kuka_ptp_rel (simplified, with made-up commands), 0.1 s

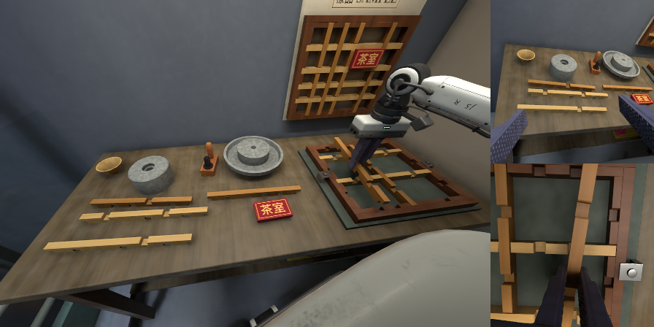R joints 82 94 -74 99 -88 97 -150, 347 -540 878, -1 0 -100, 41 91 0, 16. L joints -15 67 88 129 -52 101 28, 274 334 1132, 64 -54 -55, -39 -84 37, 128. Torso joints 269. Base. Head -26 42. Camera 145 -36 1245, 67 -32 -67, -43 -90 0

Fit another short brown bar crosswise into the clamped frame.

R: PTP_REL {A1 -0.65, A2 -0.20, A3 -0.47, A4 -0.29, A5 -0.19, A6 -1.02, A7 -1.96}
R: GRIP(0.0)
